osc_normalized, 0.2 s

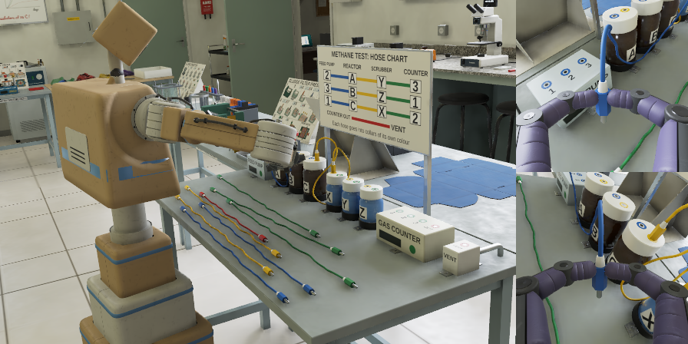R 470 -178 153, 62 68 -39, 78 -57 26, 7, tips 0 -14 130, 0 10 131. L 532 246 144, 61 -69 -40, -77 -63 -9, 7, tips 0 13 130, 0 -11 131. Base. Camera -549 -1544 629, 53 80 -28, 82 -57 -7

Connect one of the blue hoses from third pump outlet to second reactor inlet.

[0.109, 0.168, 0.065, 0.146, -0.071, -0.170, 1.00, 0.000, 0.000, 0.000, 0.000, 0.000, 0.000, 0.089, -0.048, 0.003, -0.106, -0.069, 0.110, 1.00, 0.000, -0.006, -0.006, 0.000, 0.007, -0.006, 0.000, 0.000, 0.000]
